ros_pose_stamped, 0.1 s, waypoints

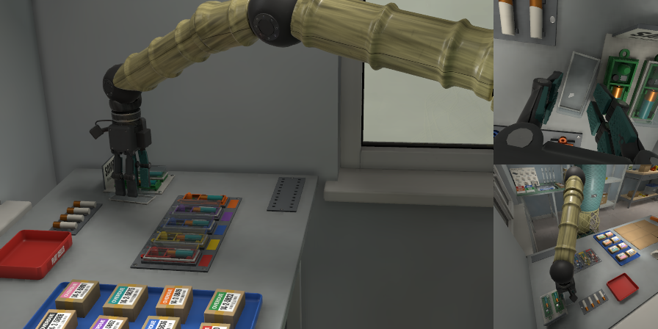R 988 -472 39, 0 0 -100, 0 -100 0, 49. Base. Camera 188 883 655, 34 -87 -35, -94 -35 -4
pose: {position: {x: 0.9878, y: -0.4721, z: 0.0388}, orientation: {x: -1.000, y: 0.000, z: -0.001, w: 0.001}}
gripper: {position: 0.0492}
base: {forward: 0.0000, left: 0.0000, turn_left: 0.000}

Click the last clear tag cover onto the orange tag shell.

pose: {position: {x: 0.9879, y: -0.4723, z: 0.0289}, orientation: {x: -1.000, y: -0.004, z: 0.001, w: 0.002}}
base: {forward: 0.0002, left: 0.0000, turn_left: 0.000}
